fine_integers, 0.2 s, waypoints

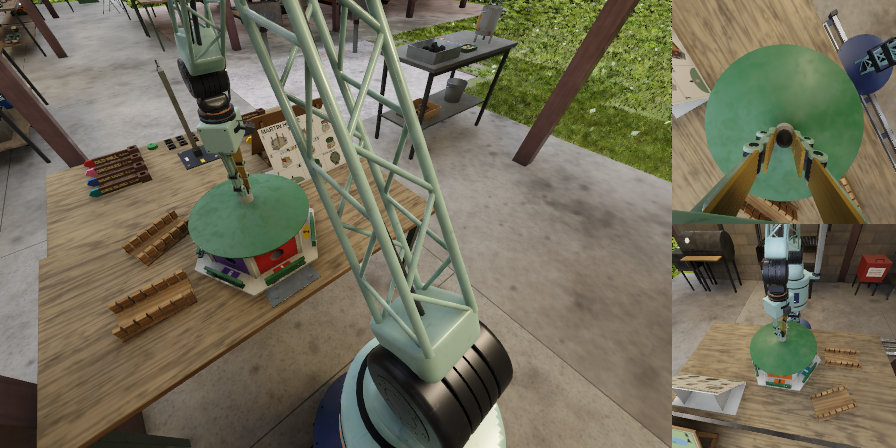R 761 5 290, 0 0 -100, -80 60 0, 32. Base. Camera 43 162 848, 53 -40 -74, -61 -80 0
76126,520,28964,14029,-28097,3,3166,0,0,0

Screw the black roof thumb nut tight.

76102,521,29075,13883,-28158,-12,4249,3,15,0
